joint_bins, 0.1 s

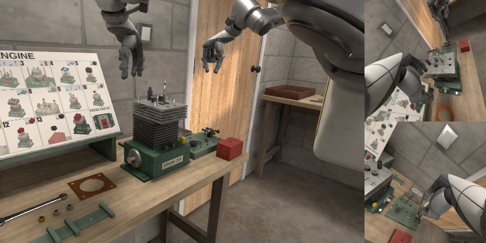R joints 101 81 -97 134 62 -64 84, 592 -246 352, 0 0 -100, 100 -1 0, 11, tips 15 31 134, 17 70 135, 7 47 80, -11 44 71. L joints 111 65 -105 118 98 -32 18, 619 101 346, 0 0 -100, -56 83 0, 66, tips 12 -10 134, 26 -92 135, 7 -92 135, -11 -43 72. Torso joints 690. Base. Camera 42 512 422, 64 -71 -29, -73 -68 6

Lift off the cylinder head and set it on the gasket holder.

128 128 128 128 128 128 128 26 128 128 128 128 128 128 128 128 128 128 128 128 123 120 139 117 143 120 105 161 128 128 128 128 128 128 128 128 128 128 128 128 128 128 128 128
